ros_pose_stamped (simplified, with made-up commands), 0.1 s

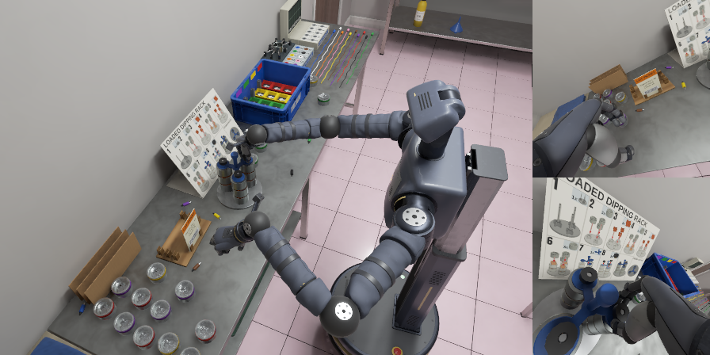R 697 -128 182, -1 0 -100, 69 -72 0, 28, tips 14 25 124, 24 64 125, 6 71 126, -10 42 56, -22 41 51. L 584 328 250, 0 -11 -99, -100 -9 1, 42, tips 15 -18 124, 23 -75 125, 6 -76 125, -10 -40 66, -21 -39 59. Base. Camera 245 929 1305, 22 -64 -74, -96 -29 -4
right_pose: {position: {x: 0.6970, y: -0.1283, z: 0.1824}, orientation: {x: 0.928, y: 0.372, z: -0.004, w: 0.001}}
right_gripper: {position: 0.0278}
right_thumb: {thumb_x: 0.0135, thumb_y: 0.0248, thumb_z: 0.1235}
right_index: {index_x: 0.0242, index_y: 0.0642, index_z: 0.1248}
right_middle: {middle_x: 0.0062, middle_y: 0.0709, middle_z: 0.1256}
right_ring: {ring_x: -0.0100, ring_y: 0.0424, ring_z: 0.0561}
right_little: {little_x: -0.0216, little_y: 0.0415, little_z: 0.0512}
left_pose: {position: {x: 0.5845, y: 0.3283, z: 0.2503}, orientation: {x: 0.737, y: -0.674, z: 0.038, w: 0.039}}
left_gripper: {position: 0.0422}
left_thumb: {thumb_x: 0.0152, thumb_y: -0.0180, thumb_z: 0.1243}
left_index: {index_x: 0.0234, index_y: -0.0748, index_z: 0.1250}
left_middle: {middle_x: 0.0061, middle_y: -0.0757, middle_z: 0.1251}
left_ring: {ring_x: -0.0097, ring_y: -0.0399, ring_z: 0.0661}
left_little: {little_x: -0.0213, little_y: -0.0385, little_z: 0.0592}
base: {forward: 0.0000, left: 0.0000, turn_left: 0.000}

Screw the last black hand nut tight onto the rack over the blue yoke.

right_pose: {position: {x: 0.6958, y: -0.1302, z: 0.1821}, orientation: {x: 0.857, y: 0.515, z: -0.001, w: -0.002}}
right_gripper: {position: 0.0370}
right_thumb: {thumb_x: 0.0133, thumb_y: 0.0192, thumb_z: 0.1236}
right_index: {index_x: 0.0236, index_y: 0.0712, index_z: 0.1248}
right_middle: {middle_x: 0.0063, middle_y: 0.0759, middle_z: 0.1250}
right_ring: {ring_x: -0.0100, ring_y: 0.0414, ring_z: 0.0581}
right_little: {little_x: -0.0214, little_y: 0.0410, little_z: 0.0532}
left_pose: {position: {x: 0.5837, y: 0.3276, z: 0.2510}, orientation: {x: 0.737, y: -0.674, z: 0.038, w: 0.038}}
left_gripper: {position: 0.0423}
left_thumb: {thumb_x: 0.0156, thumb_y: -0.0177, thumb_z: 0.1243}
left_index: {index_x: 0.0234, index_y: -0.0749, index_z: 0.1250}
left_middle: {middle_x: 0.0062, middle_y: -0.0762, middle_z: 0.1250}
left_ring: {ring_x: -0.0098, ring_y: -0.0398, ring_z: 0.0661}
left_little: {little_x: -0.0208, little_y: -0.0388, little_z: 0.0586}
base: {forward: -0.0001, left: 0.0000, turn_left: -0.001}
